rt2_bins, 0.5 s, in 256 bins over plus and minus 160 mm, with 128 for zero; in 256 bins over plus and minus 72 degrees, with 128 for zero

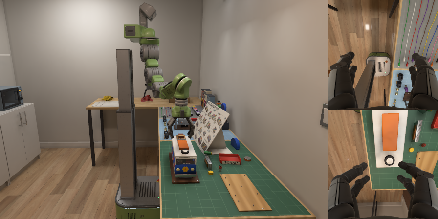R 248 -714 1032, 0 0 -100, 100 0 0, 71, tips 18 -44 147, 18 43 147, -18 43 147, -18 -43 147. L 68 547 1006, 0 0 -100, 100 1 0, 126, tips 18 74 147, 18 -74 147, -18 -74 147, -18 74 147. Base. Camera 137 -1730 1407, 3 97 -24, 100 -3 0

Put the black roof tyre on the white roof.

0 81 128 144 128 128 128 0 128 109 127 128 146 128 128 147 128 128 108 127 128 128 128 128 128 128 0 128 128 128 128 128 128 128 128 128 128 128 128 128 128 128
